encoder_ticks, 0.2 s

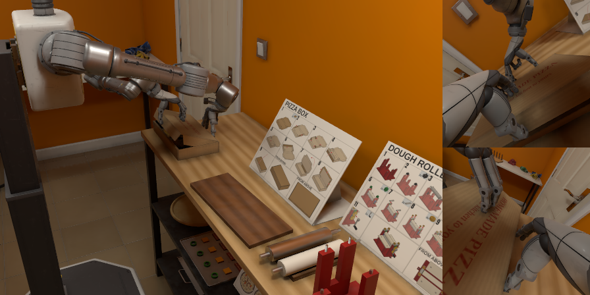R joints 71 18 -83 60 111 -47 -37, 654 69 44, -21 -1 -98, 16 99 -4, 99, tips 9 -7 134, 26 108 136, 7 109 135, -10 44 71. L joints 28 40 -65 128 3 -91 79, 508 122 100, 4 0 -100, -100 -1 -4, 79, tips 11 -1 133, 25 -97 136, 6 -96 135, -11 -98 131. Torso joints 892. Base. Camera -49 -1511 810, 39 81 -44, 90 -44 0
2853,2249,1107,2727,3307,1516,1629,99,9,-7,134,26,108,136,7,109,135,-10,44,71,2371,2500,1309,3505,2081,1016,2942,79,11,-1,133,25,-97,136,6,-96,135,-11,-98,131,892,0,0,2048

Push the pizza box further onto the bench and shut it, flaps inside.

2853,2249,1106,2727,3307,1517,1633,98,9,-6,134,26,108,136,7,108,135,-10,44,71,2367,2498,1306,3480,2055,1048,2944,65,11,-6,134,25,-97,136,6,-96,135,-11,-97,131,892,0,0,2048
